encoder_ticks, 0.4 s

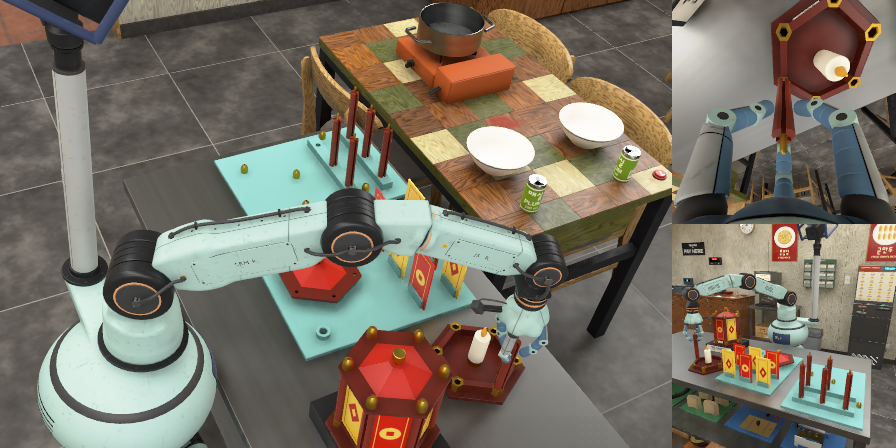R joints 28 60 42 2 73 -55, 610 -323 979, 1 -1 -100, 90 45 1, 29, tips 0 -22 146, 18 11 147, -21 12 147. Torso joints 312. Base. Camera -230 -927 2186, 40 61 -69, 87 -48 8
2364,2726,2530,2074,2876,1424,29,0,-22,146,18,11,147,-21,12,147,312,0,0,2048

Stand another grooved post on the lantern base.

2365,2714,2515,2074,2903,1425,46,0,-31,146,27,15,147,-27,16,147,312,0,0,2048
